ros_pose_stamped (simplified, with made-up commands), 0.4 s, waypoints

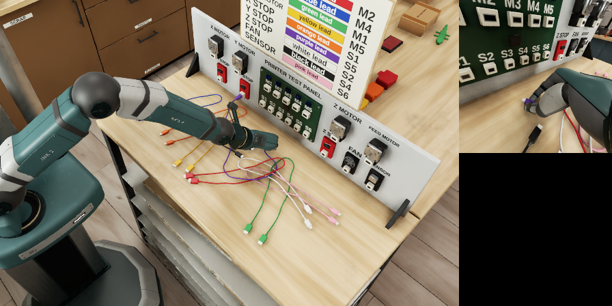R 310 670 14, -28 48 -83, 86 50 -1, 2, tips 18 32 125, 16 56 125, 7 44 68. Base. Camera 810 4 1009, -44 44 -78, 71 70 -1
pose: {position: {x: 0.3099, y: 0.6700, z: 0.0136}, orientation: {x: -0.478, y: -0.829, z: -0.142, w: 0.253}}
gripper: {position: 0.0025}
thumb: {thumb_x: 0.0177, thumb_y: 0.0324, thumb_z: 0.1250}
index: {index_x: 0.0165, index_y: 0.0555, index_z: 0.1253}
middle: {middle_x: 0.0066, middle_y: 0.0441, middle_z: 0.0677}
base: {forward: 0.0000, left: 0.0000, turn_left: 0.000}

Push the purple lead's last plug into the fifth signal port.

pose: {position: {x: 0.3280, y: 0.6687, z: 0.0032}, orientation: {x: -0.522, y: -0.731, z: -0.255, w: 0.358}}
gripper: {position: 0.0003}
thumb: {thumb_x: 0.0153, thumb_y: 0.0388, thumb_z: 0.1234}
index: {index_x: 0.0165, index_y: 0.0533, index_z: 0.1245}
middle: {middle_x: 0.0066, middle_y: 0.0434, middle_z: 0.0672}
